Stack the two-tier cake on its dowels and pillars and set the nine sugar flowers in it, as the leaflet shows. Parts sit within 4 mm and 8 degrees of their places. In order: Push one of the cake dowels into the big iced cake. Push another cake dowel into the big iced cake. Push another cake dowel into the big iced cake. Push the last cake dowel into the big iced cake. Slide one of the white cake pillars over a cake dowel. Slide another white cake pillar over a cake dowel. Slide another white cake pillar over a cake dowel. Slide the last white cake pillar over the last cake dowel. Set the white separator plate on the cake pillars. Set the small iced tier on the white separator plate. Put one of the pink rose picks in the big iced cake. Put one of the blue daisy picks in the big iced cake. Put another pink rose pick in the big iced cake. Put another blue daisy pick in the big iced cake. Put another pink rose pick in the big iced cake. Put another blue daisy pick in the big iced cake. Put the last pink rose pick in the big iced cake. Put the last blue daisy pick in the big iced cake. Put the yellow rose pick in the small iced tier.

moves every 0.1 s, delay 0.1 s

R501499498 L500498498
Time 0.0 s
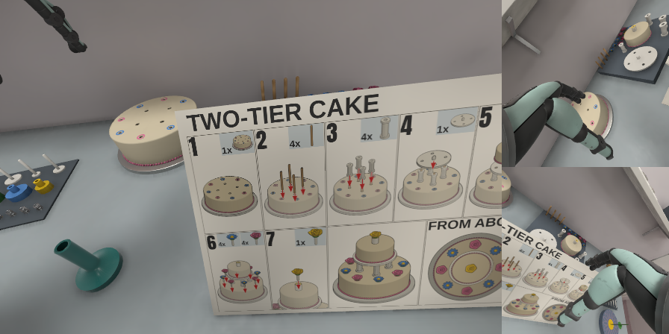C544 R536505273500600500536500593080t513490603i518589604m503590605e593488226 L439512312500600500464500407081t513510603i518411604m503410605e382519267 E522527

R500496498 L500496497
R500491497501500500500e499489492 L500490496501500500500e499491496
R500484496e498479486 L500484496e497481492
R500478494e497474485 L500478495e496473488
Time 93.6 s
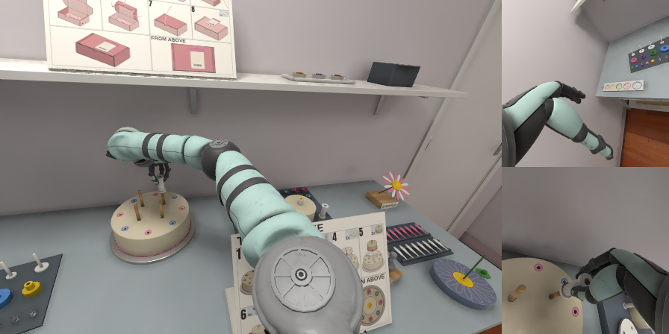C529 R432604401501600503538497592012t514526605i520549606m505551605e491553347 L380527178500600500591500459081t513510603i518411604m503410605e451508119 E434527

R501500499
R501508500
R502516501
R502522501
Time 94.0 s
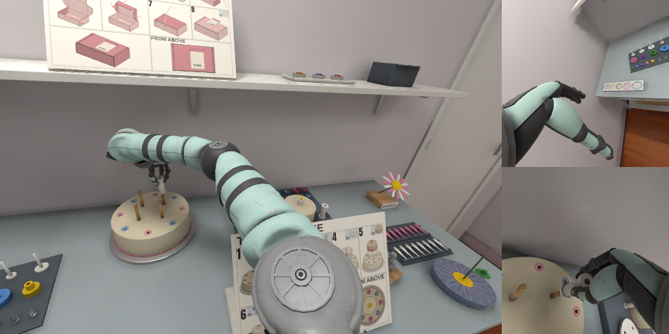C529 R432606401501600503538497592012t514526605i520549606m505551605e491554347 L380527178500600500591500459081t513510603i518411604m503410605e451508119 E434527

R501525500
R501520499
R502514499
R501508499
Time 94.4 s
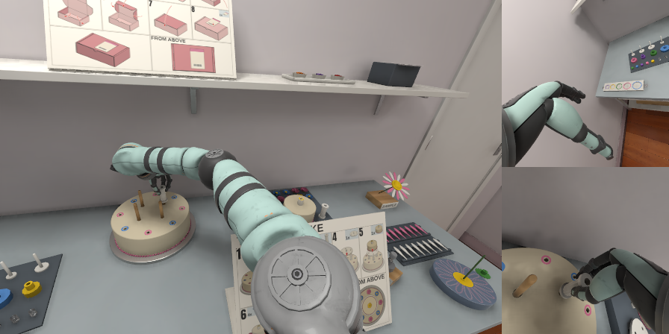C529 R432616402502600503538497592012t514526605i520549606m505551605e490559347 L380527178500600500591500459081t513510603i518411604m503410605e451508119 E434527

R501504499
hold
hold
Rt499511497m500496499
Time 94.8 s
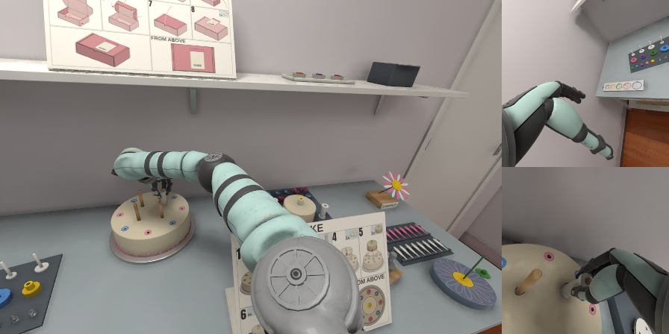C529 R432619402501600503538497592012t514526605i520549606m505551605e490560347 L380527178500600500591500459081t513510603i518411604m503410605e451508119 E434527

hold
Rt500508498i499495499m500497499
Rt501503499i500498499m500498499
Rt501499500i500501500m500500499
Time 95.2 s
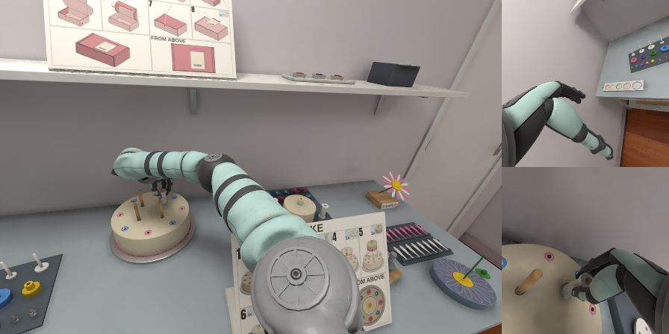C529 R432619402501600503538497592012t513526605i520550606m505552605e490560347 L380527178500600500591500459081t513510603i518411604m503410605e451508119 E434527

Rt501498500m500501500
Rt500498500i500502500m500502500
Rt500498500i500503500m500502500
Rt500495500i500507500m500506500
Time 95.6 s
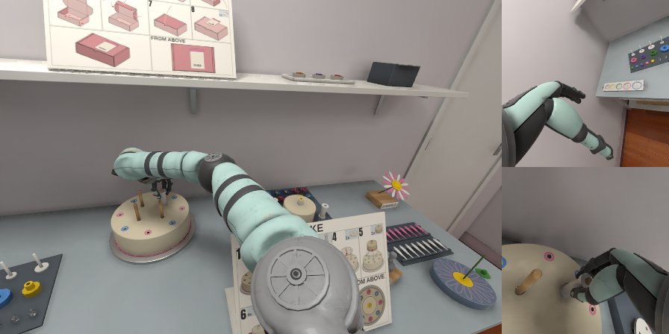C529 R432619402501600503538497592016t513524605i520551606m505553605e490560347 L380527178500600500591500459081t513510603i518411604m503410605e451508119 E434527

Rt500491500i500512500m500511500
Rt500489500i500514500m500513500
Rm501509500
hold
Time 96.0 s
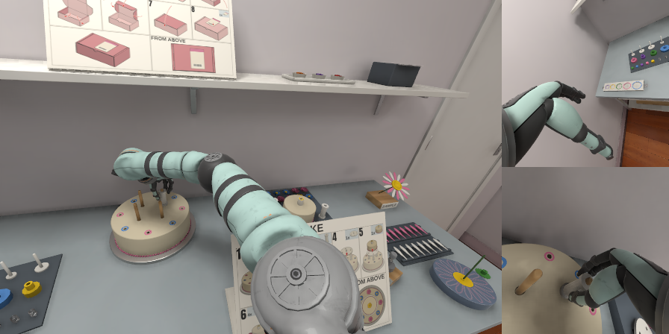C529 R432619402501600503538497592034t513516605i520562606m505563605e490560347 L380527178500600500591500459081t513510603i518411604m503410605e451508119 E434527

hold
hold
hold
R501496499
R501485499
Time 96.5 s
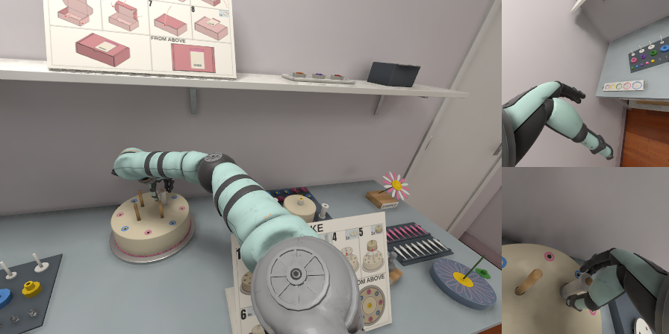C529 R432619402502600503538497592043t513511605i520568606m506567605e490560347 L380527178500600500591500459081t513510603i518411604m503410605e451508119 E434527

R502474500e501485501
R508472500500501500500
R517476500500503500500
R531487501500505500500
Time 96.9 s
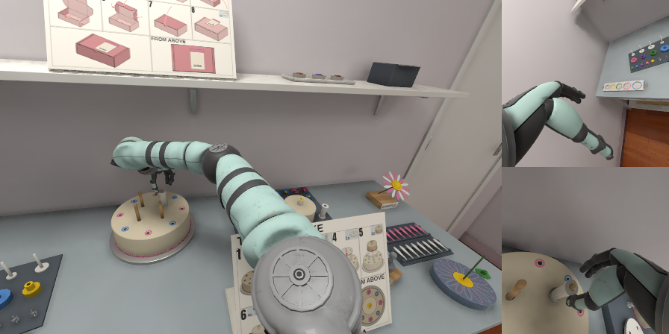C529 R434609402501600503539496592043t513511605i520568606m506567605e492555348 L380527178500600500591500459081t513510603i518411604m503410605e451508119 E434527

R544497503499507500500
R551502504499508500500
R553503504499509500500
R552503504499509500500
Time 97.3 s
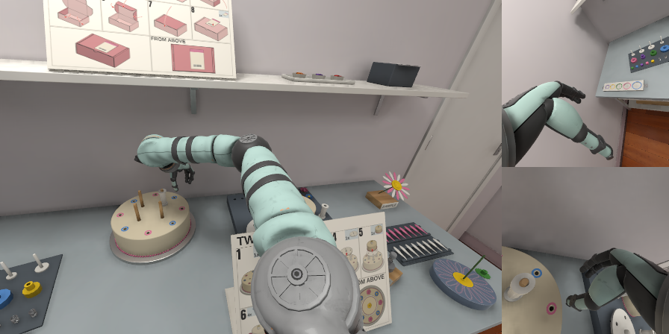C529 R456609403501600503550497586043t513511605i520568606m506567605e512549353 L380527178500600500591500459081t513510603i518411604m503410605e450508119 E434527

R552503504499509500500
R553503503499509500500
R553502503500509500500
R552502503500508500500
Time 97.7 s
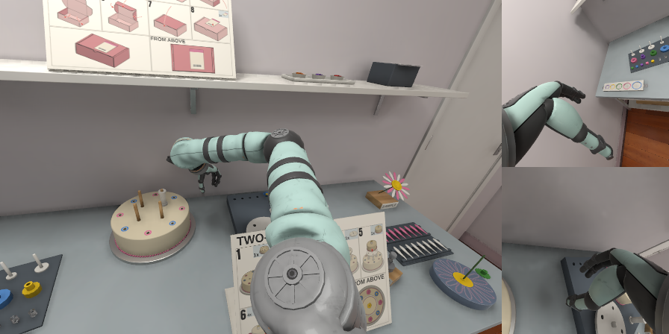C529 R479610405501600502561498579043t513511605i520568606m506567605e529545353 L380527178500600500591500459081t513510603i518411604m503410605e450508119 E434527

R552502502499508500500
R552502499499509500500
R552502496499509499500
R551503491499509499500
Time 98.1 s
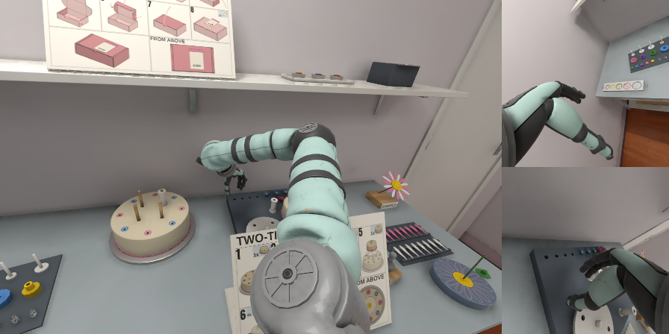C529 R499612405501600502570498571043t513511605i520568606m506567605e539541350 L379527178500600500591500459081t513510603i518411604m503410605e450508119 E434527

R550503487500508500500
R549502484500508500500
R549502482499509500500t499500500
R549502481499509500500
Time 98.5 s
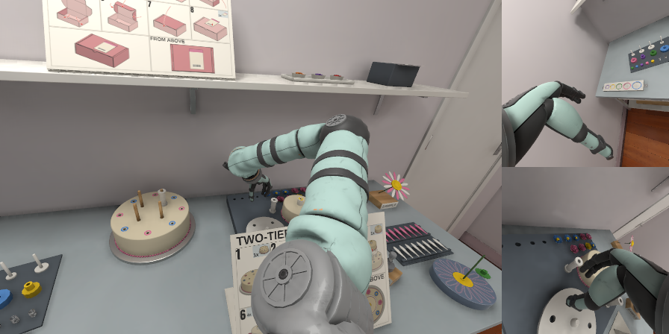C529 R524614399501600501580499561043t513511605i520568606m506567605e554532343 L379527178500600500591500459081t513510603i518411604m503410605e450508119 E434527

R548502480500509500500e522486482
R548502480500508500500
R548502480499508500500
R549502481499509500500
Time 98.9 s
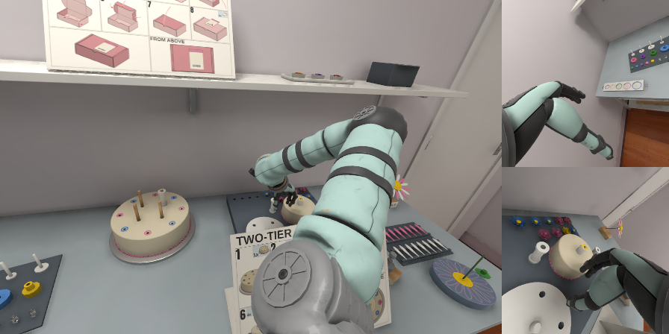C529 R542616391501600501586499551044t512511605i520568606m506567605e561527336 L379527179500600500591500459081t513510603i518411604m503410605e450508120 E434527

R548502481499509500500
R544502482500508500500e512491484
R538503484500506500500e511495487
R526508489499505500500
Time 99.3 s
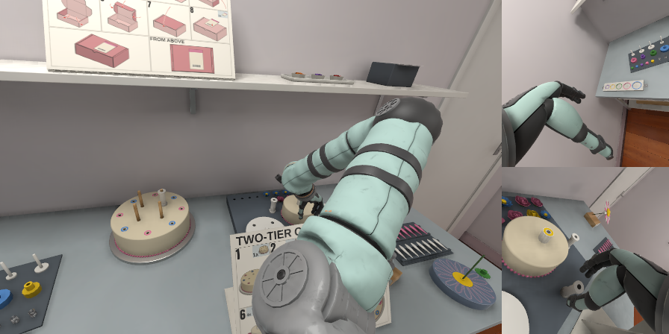C529 R564618382500600501592500539043t512511605i520568606m506567605e567521327 L379527179500600500591500459081t513510603i518411604m503410605e450508120 E434527

R514512494
R506508498500501500500
R501502500
hold
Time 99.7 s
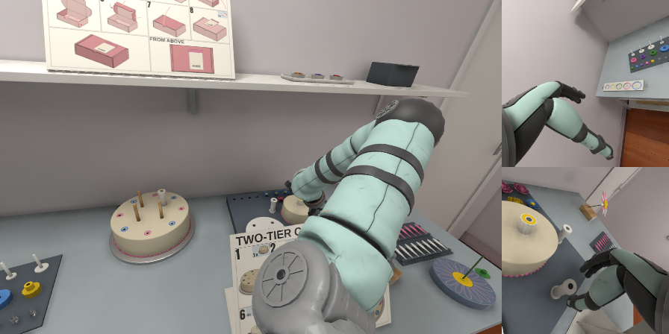C529 R568622381500600500593500537043t512511605i520568606m506567605e567522328 L379527179500600500591500459081t513510603i518411604m503410605e450508119 E434527

hold
R501505499
R502512500
R501516501
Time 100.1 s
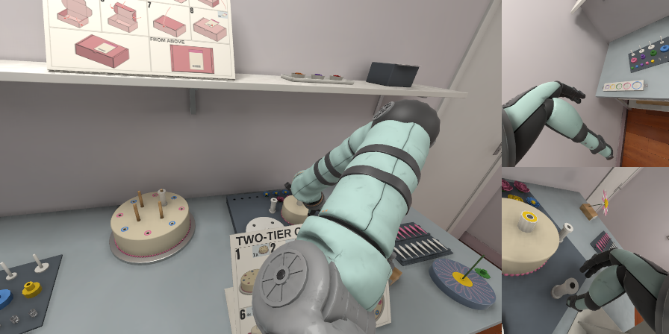C529 R568624381500600500593500537043t512511605i520568606m506567605e566522329 L379527179500600500591500459081t513510603i518411604m503410605e450508120 E434527

R500519501
R500516500
R500510499
R501504499
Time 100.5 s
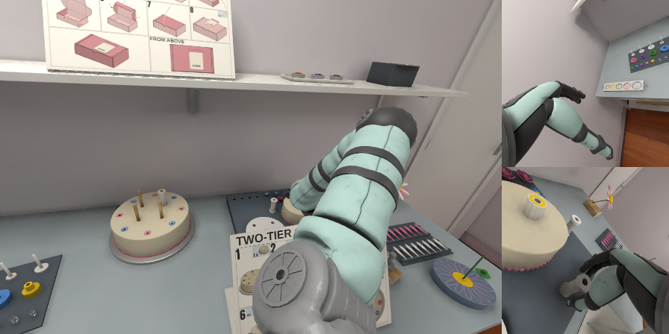C529 R568632381500600500593500537043t512511605i520568606m506567605e563526334 L379527179500600500591500459081t513510603i518411604m503410605e450508119 E434527

hold
hold
hold
R500498499t500503500i500497500m500497500
Rt500505500i500495500m500495500
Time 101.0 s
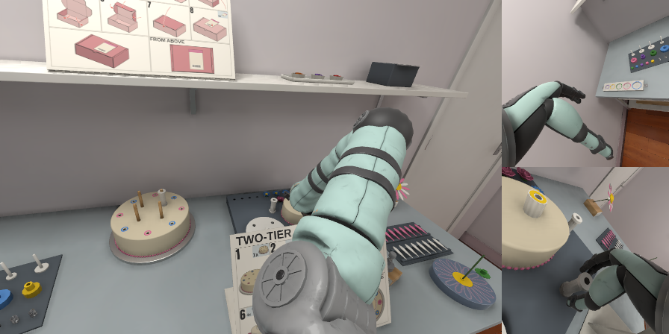C529 R568633381500600500593500537043t512511605i520568606m506567605e562527335 L379527179500600500591500459081t513510603i518411604m503410605e450508120 E434527

Rt500505500i500495500m500495500
Rt500505500i500494500m500495500
Rt500505500i500494500m500495500
Rt500505500i500494500m500495500
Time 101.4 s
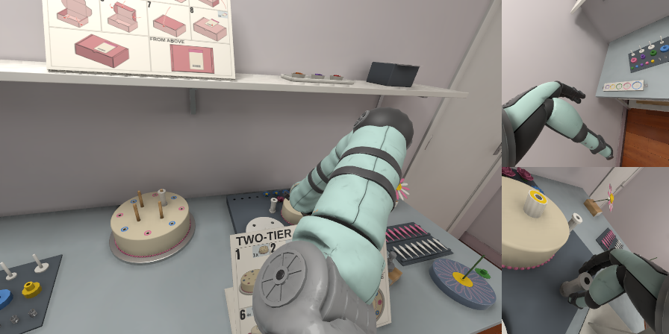C529 R568633381500600500593500537032t513517605i520561606m506561605e562527335 L379527179500600500591500459081t513510603i518411604m503410605e450508120 E434527

Rt500505500i500493500m500495500
Rt500506500i500493500m500495500
Rt500506500i500493500m500495500
Rt500506499i500493499m500495500
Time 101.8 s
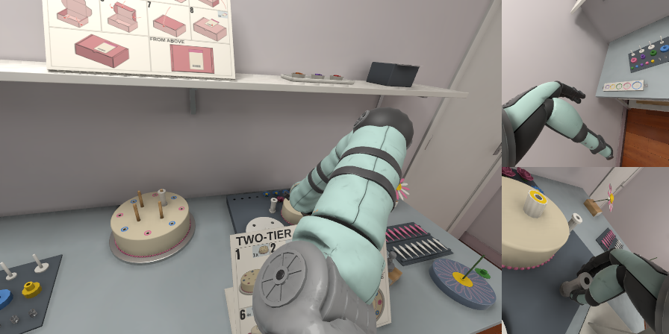C529 R568633381500600500593500537019t513523605i520553606m505555605e562527335 L379527179500600500591500459081t513510603i518411604m503410605e450508120 E434527

Rt500506499i500493499m500495500
Rt500501500i500498500m500495500
Rt501505499i499497499m500499499
Rt501510497i498496498m500498498
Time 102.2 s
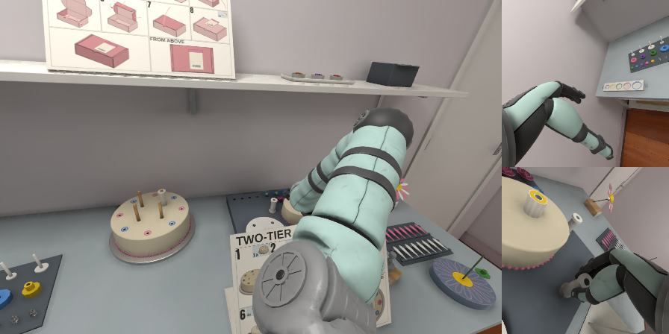C529 R568633381500600500593500537014t512524605i521549606m506552606e562527335 L379527179500600500591500459081t513510603i518411604m503410605e450508120 E434527

R500496499t501511497
R500483499500499499500
R500469499500496499500t501508498m499496499
R499458500500493500500i499494498m499496498e518481472
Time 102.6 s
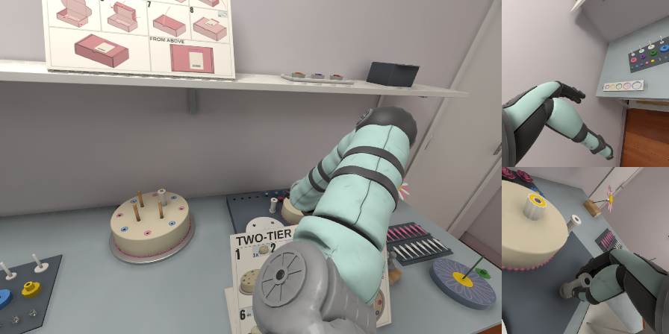C529 R568630381500600500593500537013t512526605i520550606m506553605e564525333 L379527179500600500591500459081t513510603i518411604m503410605e450508119 E434527

R494452502500491501500t502510497m500495498e518482469
R481458509500489500500t502511497i499493498m500495498e510489481
R468468517500488500500
R459479523500488500500t501511497
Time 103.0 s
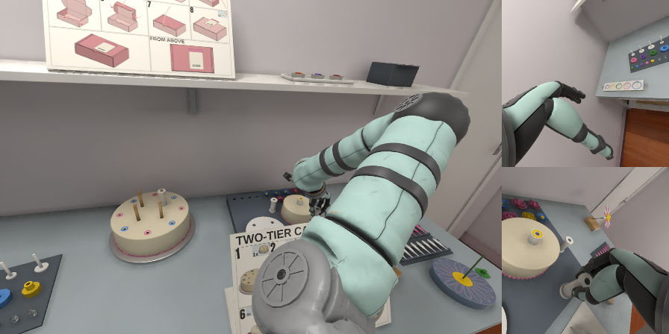C529 R562610385501600500586499552012t513526605i520550606m505552605e569518323 L379527179500600500591500459081t513510603i518411604m503410605e450508120 E434527

R454488526500489500500
R453492526500489500500
R454493526500488501500e487516522
R454493525501488501500
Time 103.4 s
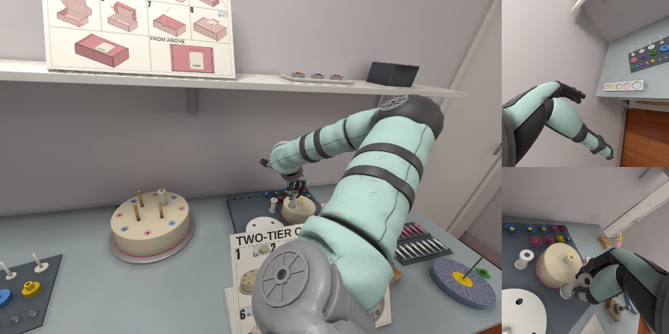C529 R545605394501600500577500564012t512526605i520550606m505552605e565521329 L379527178500600500591500459081t513510603i518411604m503410605e450508119 E434527

R454492524501489500500
R454492524501489500500
R454493524501488501500
R454493525501488501500
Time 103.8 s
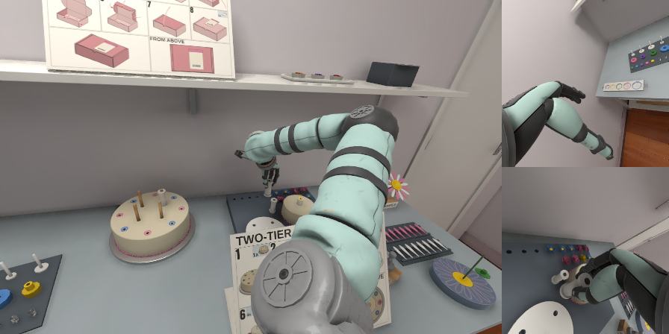C529 R522602407501600500563500578012t512526605i520549606m505552605e555530341 L379527178500600500591500459081t513510603i518411604m503410605e450508120 E434527

R454493524501488500500
R453492519501488500500
R451492514501489500500
R449492506501489500500
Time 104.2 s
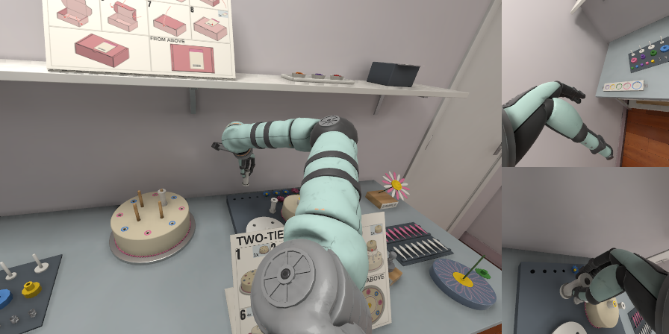C529 R503600416501600499550500587012t512526605i520549606m505552605e546536347 L379527178500600500591500459081t513510603i518411604m503410605e450508119 E434527

R448492499501488501500
R448492493501488501500e473507506
R449493488501488500500
R450492486500489500500
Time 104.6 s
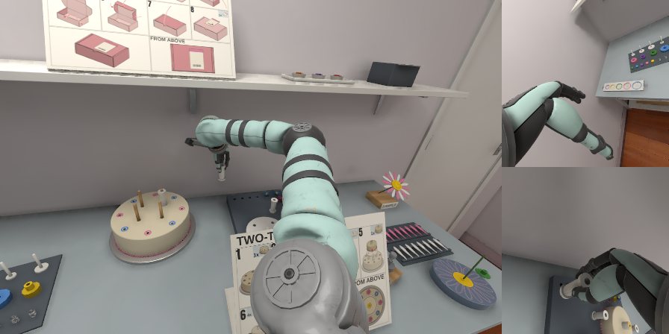C529 R480597417501600500534500594012t512526605i520549606m505552605e533542352 L379527178500600500591500459081t513510603i518411604m503410605e450508119 E434527

R450492485500489500500
R450493485500488501500
R449493484500488501500
R450493485501489501500
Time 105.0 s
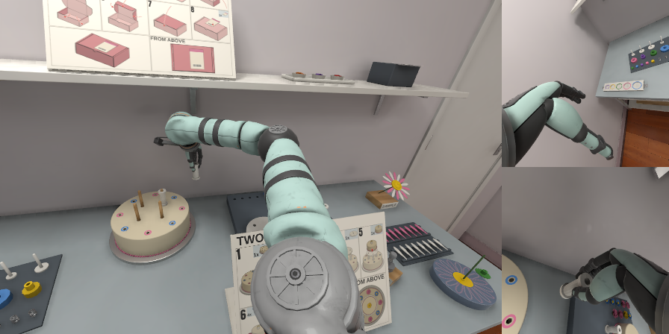C529 R457594412501600500516500599012t512526605i520549606m505552605e520545353 L380527178500600500591500459081t513510603i518411604m503410605e450508119 E434527

R450493485501489500500
R450492485500489500500
R451492485500489501500
R454493485500489501500
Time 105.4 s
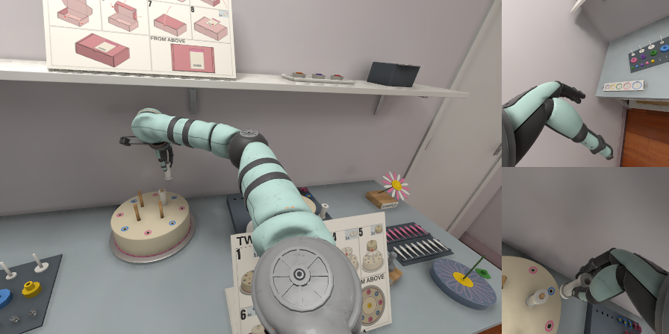C529 R434592405501600500499500600012t512526605i520549606m505552605e503548351 L380527178500600500591500459081t513510603i518411604m503410605e451508119 E434527

R459495487501490501500
R474504492501494500500
R489512496501497500500
R498510499
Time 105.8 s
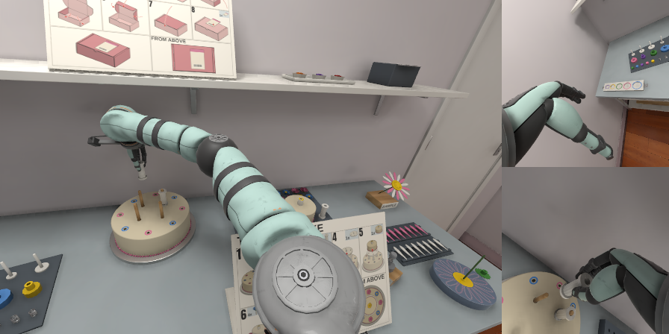C529 R417591401501600500486500599012t512526605i520549606m505552605e489550346 L380527178500600500591500459081t513510603i518411604m503410605e451508119 E434527

R502503500500500501500
hold
hold
R499499495501500501500
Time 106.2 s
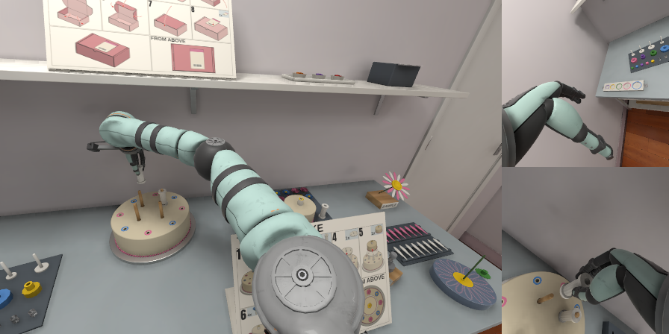C529 R416595400500600500485500599012t512526605i520549606m505552605e488552346 L380527178500600500591500459081t513510603i518411604m503410605e451508119 E434527

R498502491502500502500e504498502
R498508491502500502500
R498511493
R499511496
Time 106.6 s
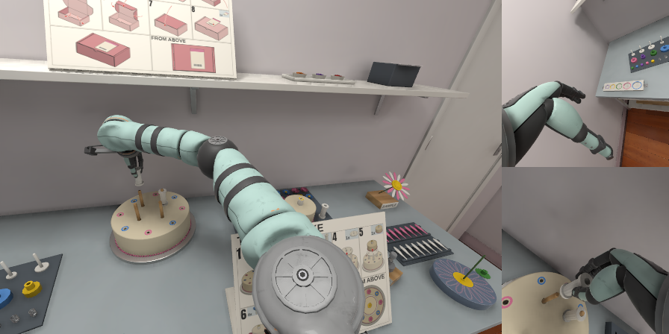C529 R415597398498600503485497599012t512526605i520549606m505552605e490552347 L380527178500600500591500459081t513510603i518411604m503410605e451508119 E434527

R500510498
R501507499
R502504500
R502504499
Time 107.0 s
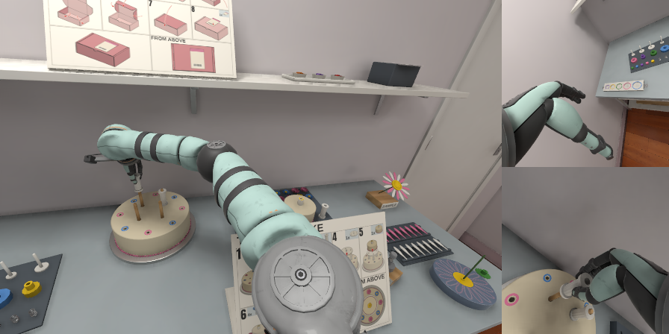C529 R414601397498600502485497599012t512526605i520549606m505552605e490553347 L380527178500600500591500459081t513510603i518411604m503410605e451508119 E434527

R501504499
hold
hold
hold
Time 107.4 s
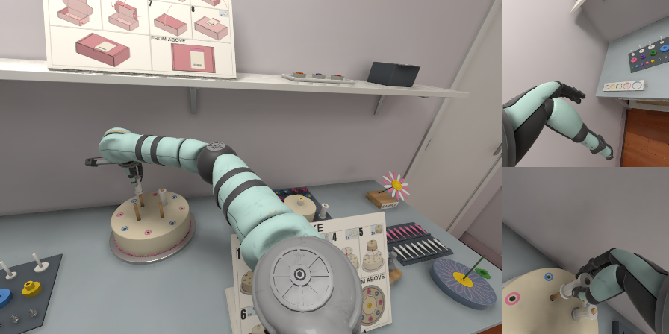C529 R414603397498600502485497599012t512526605i520549606m505552605e489554347 L380527178500600500591500459081t513510603i518411604m503410605e451508119 E434527

R502508499
R503518499
R502523500
R501525500
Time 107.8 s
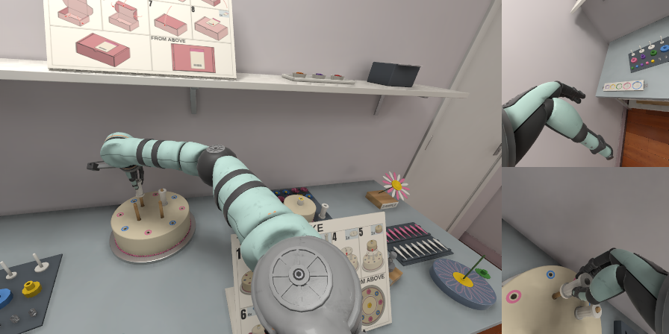C529 R415608397498600502485497599012t512526605i520549606m505552605e490556347 L380527178500600500591500459081t513510603i518411604m503410605e451508119 E434527

R501521499
R501514499
R502508499
R501503499
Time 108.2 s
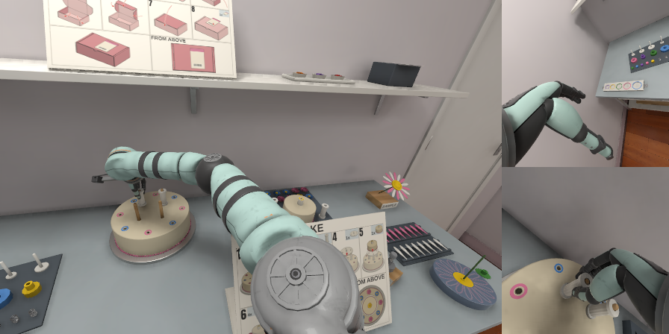C529 R415617397498600502485497599012t512526605i520549606m505552605e489561346 L380527178500600500591500459081t513510603i518411604m503410605e451508119 E434527

R501500499
hold
hold
Rt501508498i499495499m500496499
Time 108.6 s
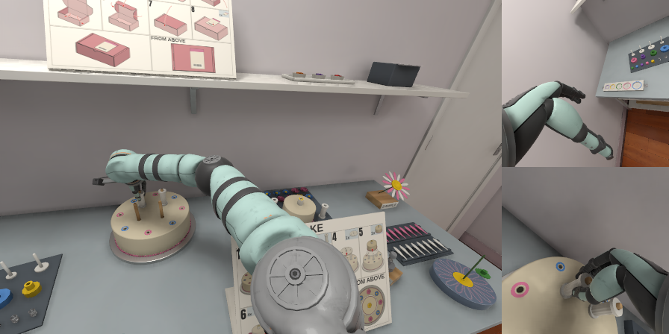C529 R415619397498600502485497599012t512526605i520549606m505552605e488562346 L380527178500600500591500459081t513510603i518411604m503410605e451508119 E434527

Rt500503499i500498499m500499499
Rt500499500i500501500m500501500
Rt500499500i500501500m500501500
Rt500498500i500502500m500502500
Rt500498500i500503500m500503500
Rt500494500i500507500m500506500
Rt501490500i499513500m500511500
Rt501488500i499514500m500512500
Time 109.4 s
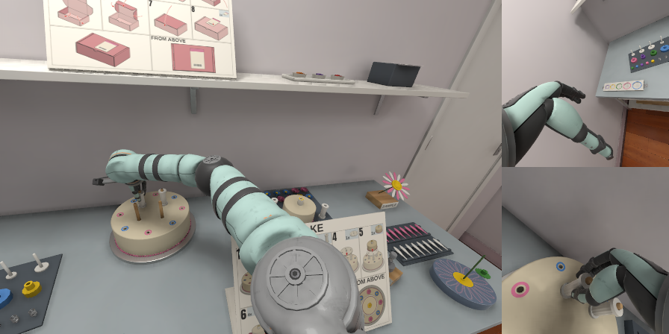C529 R415619397498600502485497599020t512522605i521554606m505556605e488562346 L380527178500600500591500459081t513510603i518411604m503410605e451508119 E434527

Rt501492500m500508500
hold
hold
Rt500499500
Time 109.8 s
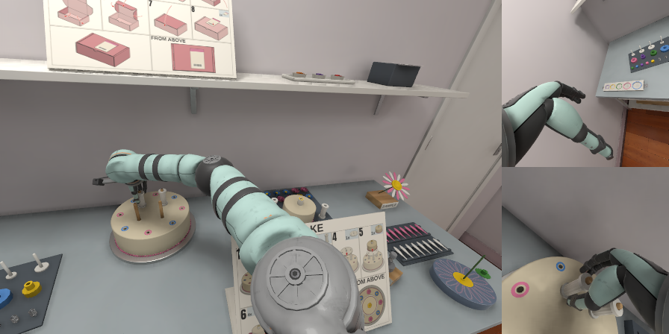C529 R415619397498600502485497599043t513511605i520567606m505567605e488562346 L380527178500600500591500459081t513510603i518411604m503410605e451508119 E434527

hold
R501496499
R501484499
R501471500
R501464500500502500500
